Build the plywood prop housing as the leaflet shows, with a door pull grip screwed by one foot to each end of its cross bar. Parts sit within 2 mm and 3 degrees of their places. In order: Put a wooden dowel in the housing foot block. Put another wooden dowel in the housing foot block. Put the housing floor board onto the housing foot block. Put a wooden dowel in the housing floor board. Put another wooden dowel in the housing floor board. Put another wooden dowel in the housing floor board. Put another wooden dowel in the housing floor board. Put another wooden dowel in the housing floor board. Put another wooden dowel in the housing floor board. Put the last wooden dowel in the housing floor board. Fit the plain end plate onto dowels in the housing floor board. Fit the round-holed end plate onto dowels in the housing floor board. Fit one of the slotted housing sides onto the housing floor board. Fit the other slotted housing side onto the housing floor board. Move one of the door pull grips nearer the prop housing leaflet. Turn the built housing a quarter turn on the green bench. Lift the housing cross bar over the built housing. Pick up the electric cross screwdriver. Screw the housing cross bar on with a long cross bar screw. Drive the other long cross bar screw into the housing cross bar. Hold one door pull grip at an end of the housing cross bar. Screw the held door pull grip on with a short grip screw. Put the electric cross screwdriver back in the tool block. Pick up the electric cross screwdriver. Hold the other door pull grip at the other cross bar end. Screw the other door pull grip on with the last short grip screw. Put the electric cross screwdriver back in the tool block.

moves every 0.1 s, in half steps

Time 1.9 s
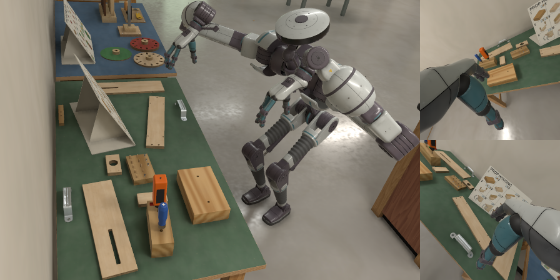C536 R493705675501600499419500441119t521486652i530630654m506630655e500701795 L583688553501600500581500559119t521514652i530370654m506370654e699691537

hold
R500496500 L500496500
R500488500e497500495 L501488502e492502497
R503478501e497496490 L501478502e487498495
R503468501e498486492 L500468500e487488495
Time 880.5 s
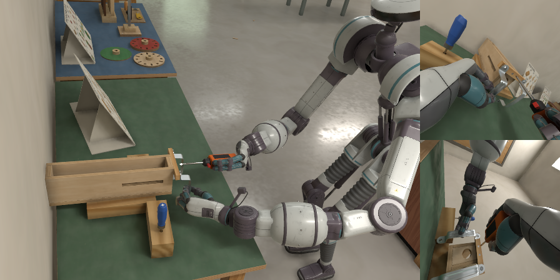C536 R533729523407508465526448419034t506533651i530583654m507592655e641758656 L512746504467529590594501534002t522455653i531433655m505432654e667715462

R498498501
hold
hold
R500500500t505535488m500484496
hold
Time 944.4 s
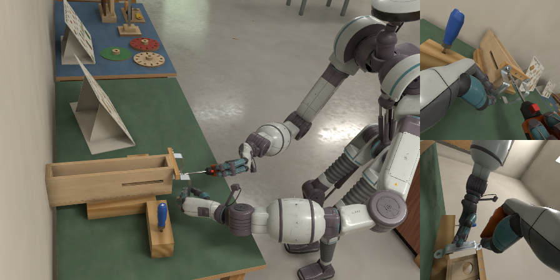C536 R536726513409515462525447419035t529532653i529589655m505586654e641757646 L511747504475535590595491529002t521459653i531438654m506435653e661706458

hold
Rt501528491
Rt501527492
hold
hold
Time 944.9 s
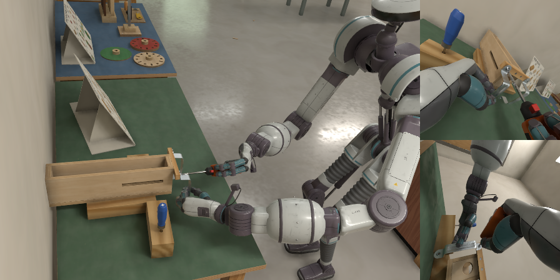C536 R536726513409515462525447419035t529532653i529589655m505586654e641757646 L511747504475535590595491529002t521459653i531438654m506435653e661706458

R494500501t495525493i500481496m501494499
R500500500
hold
hold
Rt501526493i499483496m500493498
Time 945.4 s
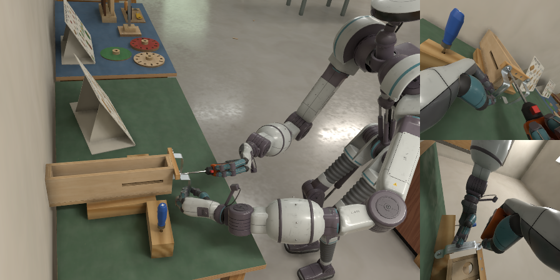C536 R536726513408515463524447419036t525531654i530588655m506586654e642758645 L511747504475535590595491529002t521459653i531438654m506435653e661706458

hold
hold
hold
Rt502526493
hold
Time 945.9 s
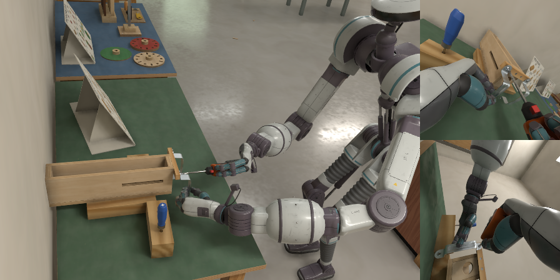C536 R536726513408515463524447419036t525531654i530588655m506586654e643758645 L511747504475535590595491529002t521459653i531438654m506435653e661706458

R498500501t503527493 L501502502499500498500
L501502502500500496500
R498502501 L501500502
hold
R498500501t503526492
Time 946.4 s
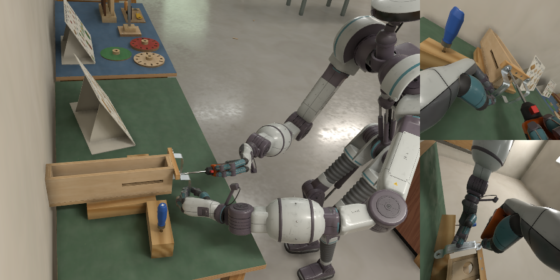C536 R536727513408514463525447419036t526531654i530588655m506586654e643758645 L511747504476535590595490529002t521459653i531438654m506435653e661705458

hold
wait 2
Rt504526492
Lt505476492i498514494
hold
hold
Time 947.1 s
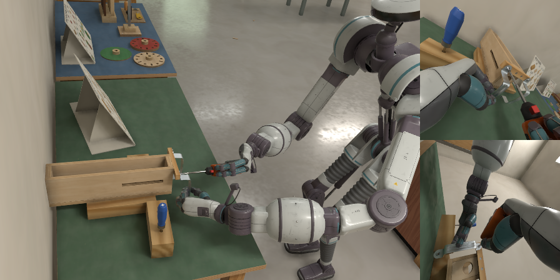C536 R536727513408514463525447419035t527531654i530588655m506586654e642758646 L511747504476535590595490529002t521459653i529438654m506435653e661705458

R496500500
R490500498
R488498499
R486498498 L497500499
R486500498
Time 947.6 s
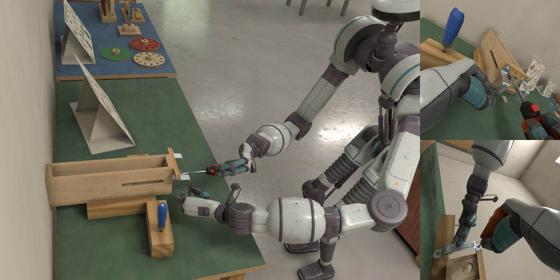C536 R536726513408514463525447419035t528531654i530588655m506585654e642758646 L512747504476535590595490529002t521459653i529437654m506435653e661705458

hold
hold
R486502498
hold
hold
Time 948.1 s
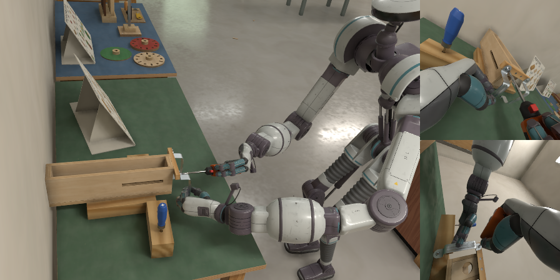C536 R535726513408514463525447419035t528531654i530588655m506585654e641757646 L512747504476535590595490529002t521459653i529438654m506435653e661705458

hold
Rt503526492
hold
L496504500
hold
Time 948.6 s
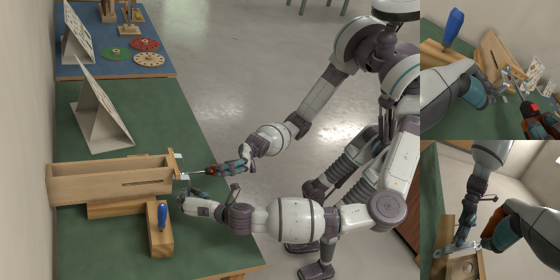C536 R535726513408514463525447419035t529531653i530588655m506585654e641757645 L511747504476535590595490529002t521459653i529438654m506435653e661705458

hold
L497502499
hold
hold
hold
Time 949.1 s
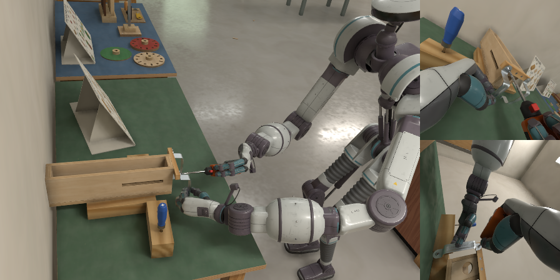C536 R535726513408514463525447419035t529531653i530588655m506585654e641757645 L511747504476535590595490529002t521459653i529438654m506435653e661705458

hold
R488502499
R487502500
hold
R486502498
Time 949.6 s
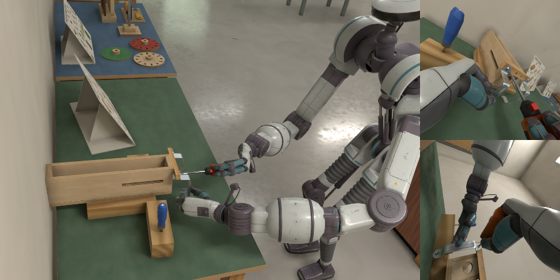C536 R535726513408514463525447419035t529531653i530588655m506585654e641757646 L511747504476535590595490529002t521459653i529438654m506435653e661705458

hold
hold
hold
hold
hold
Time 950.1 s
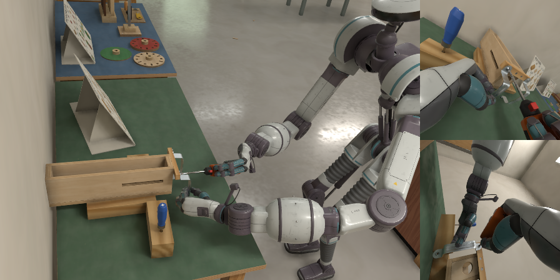C536 R535726513408514463525447419035t529531653i530588655m506585654e641757645 L511747504476535590595490529002t521459653i529438654m506435653e661705458

hold
R487502500
hold
hold
hold
